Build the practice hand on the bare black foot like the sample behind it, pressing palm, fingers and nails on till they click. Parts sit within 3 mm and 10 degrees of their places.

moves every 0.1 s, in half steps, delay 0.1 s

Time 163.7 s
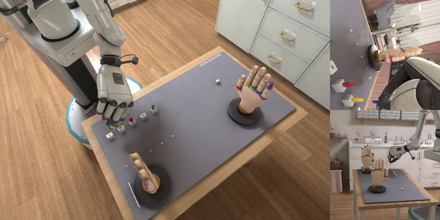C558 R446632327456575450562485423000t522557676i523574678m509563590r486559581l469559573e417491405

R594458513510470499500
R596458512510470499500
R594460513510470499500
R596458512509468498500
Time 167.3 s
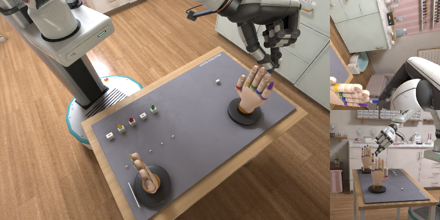C558 R564589342539573443587492548000t522557676i523575678m509564589r486561579l469560572e430500404

R496514501
R501516502
R501514502
R500512503
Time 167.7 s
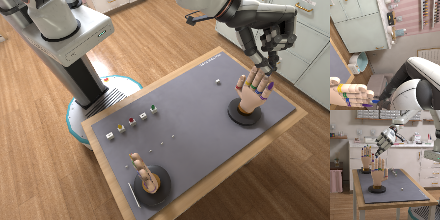C558 R565593342539573443587491548000t522557676i523575678m509564589r486561579l469560572e431501403

R498510501
R497508500
R497506500
R497504500
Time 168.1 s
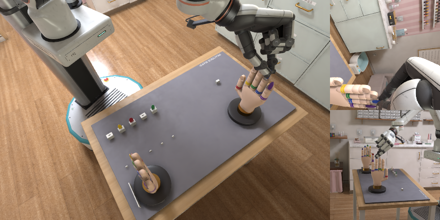C558 R565595342539573443587491548000t522557676i523575678m509564589r486561579l469560572e431502403

hold
hold
Rt504518493i503484494
Rt503513495i502488495
R497498500t501504499i501496499
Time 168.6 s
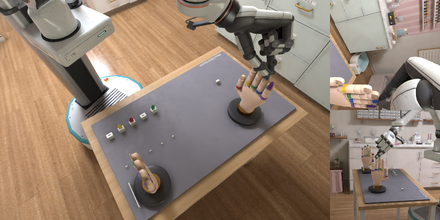C558 R565596342539573443587491548000t522558676i524575678m509564589r486561579l469560572e432502403

R497500500t500499500i500501500
Rt500499500i500501500
R497500500t500498500i500502500
Rt500498500i499502500
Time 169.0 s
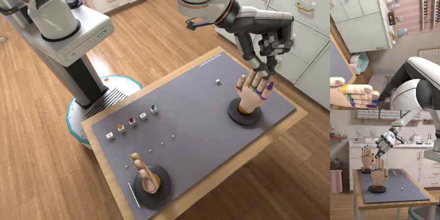C558 R565596342539572443587491548000t522555676i524577678m509564589r486561579l469560572e432502403

Rt500494500i499506500m500499502r500499502l500499502
R497494500t500493500i499509500m500501505
R497488500t500495500i499507500m500499507r500497509l501497507
R496480498m500498511r500498506l502496506
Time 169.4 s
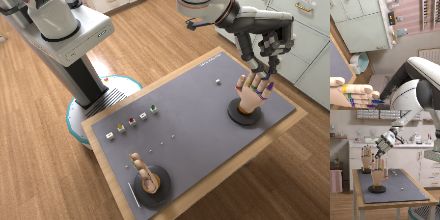C558 R565595342539572443587491548005t522548676i523584678m509564594r486559583l469558575e431502403

R492476497r500496506l501498507
R483478493m500501505r500498505l501499505
R478482490m500500503l500501504
R481492490m500500503l501500503
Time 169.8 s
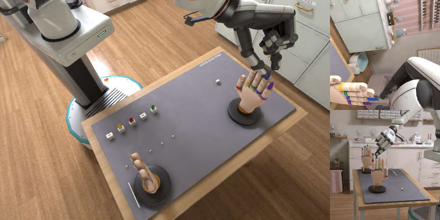C558 R562591341539572443587491549005t522548676i522585678m509563602r486556591l469555583e429499403

R485508492r500501502
R489524496m500500502r500501502
R493530498r500501502
R493538501
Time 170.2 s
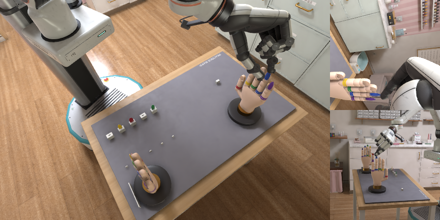C558 R561593339540572443587490548004t522548676i522585678m509562605r486557593l470555584e429500403

R492550499
R492552499
R493544501i500500501
R496516501
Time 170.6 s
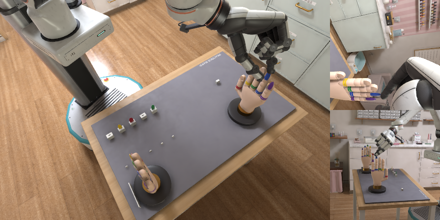C558 R560593339542571443587488549005t522548676i522586678m509562606r486557594l470555584e429500402

R500486503
R501482502i500499500
hold
hold
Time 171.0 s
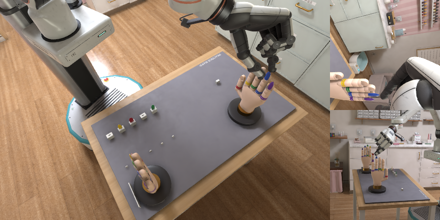C558 R560591340539573443587491548004t522548676i522585679m509562606r486557594l470555584e428499403

hold
hold
hold
R497486500502506499500
R493476501503514497500
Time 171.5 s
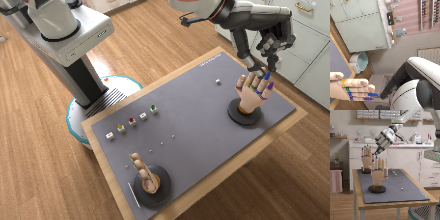C558 R560591340539573443587491548004t522548676i522585678m509562606r486557594l470555584e428498404

R480478504504522499500
R464492507507530502500
R451512508508534503500
R440528510510536505500
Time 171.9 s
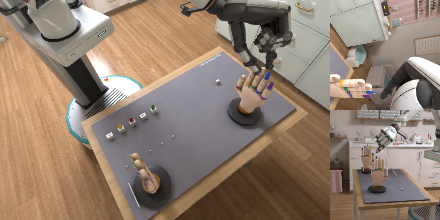C558 R555588340528575441595489530004t522548676i522585678m509562606r486557594l470555584e424494408

R433540511511536506500
R433540511508536506500
R430544511505538506500
R430544511505538506500
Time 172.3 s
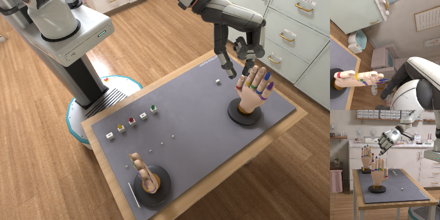C558 R542595342512580442599490506004t522548676i522585678m509562606r486557594l470555584e422492411

R428544512505538506500
R427544511502538506500
R428544509500538506500
R428544509500538506500
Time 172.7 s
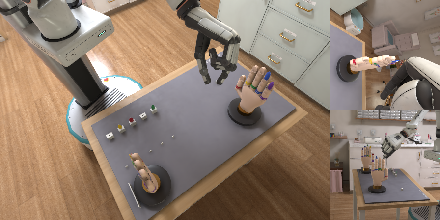C558 R524606345491583445596494474004t522548676i522585678m509562606r486557594l470555584e421490415

R427544511500538506500
R427544511497538505500
R426546509494538508500
R427546511492536507500
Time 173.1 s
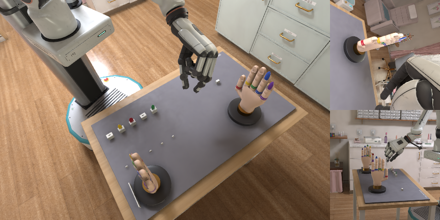C558 R508616347473582449585496448004t522548676i522585678m509562606r486557594l470555584e424492417

R427546511490536506500
R426546509488536508500
R426546509488536508500
R427548511485536508500
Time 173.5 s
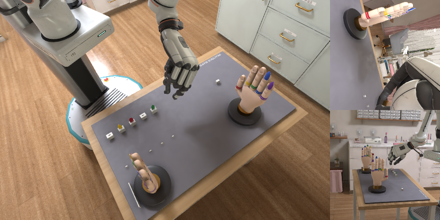C558 R492626349457577453569494427004t522548676i522585678m509562606r486557594l470555584e431496418

R433548508484532506500
R443548507487526506500
R460540506491518505500
R479530503495508504500
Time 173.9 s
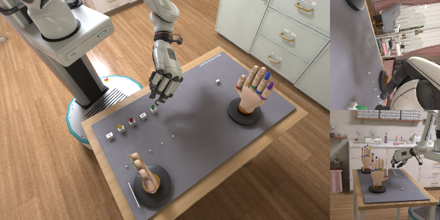C558 R479635351446572456553489416004t522548676i522585678m509562606r486557594l470555584e438503418

R492514499
R497504500498500501500
hold
hold
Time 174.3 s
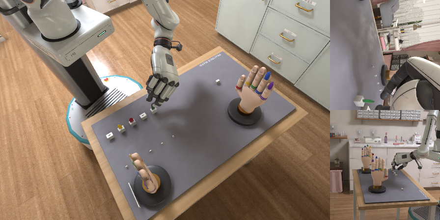C558 R477639352443570456550487414004t522548676i522585678m509562606r486557594l470555584e442506418

R496516501t500502501i501496500
R496532501503500500500t500504500i501494500
R496532501t500505500i501494500
R497520500t500506500i501494500
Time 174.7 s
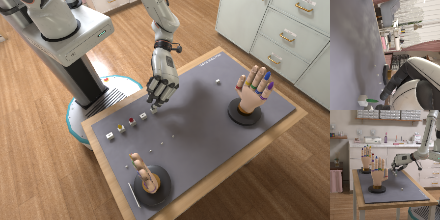C558 R476644352443570457550488414000t522551677i523581679m509562606r486557594l470555584e445510417

Ri500494500
Rt499504500i500495500
R497498500t499505500
Rt500507498i501492497m500499499r500500499l500500499
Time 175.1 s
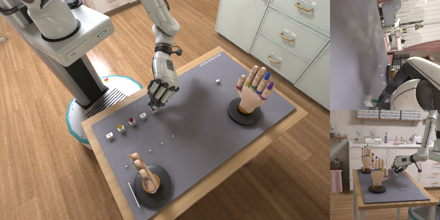C558 R476646352443570457550488414000t521555677i523576679m509562606r486557594l470555584e445510417

Rt502513495i503486495m500499495r500500496l500500497
Rt503519492i504481492l501500496
Rt503521492i503484494m500500495r500500496l501501496
Rt502522492i502486494m500500495r500500496l501501496
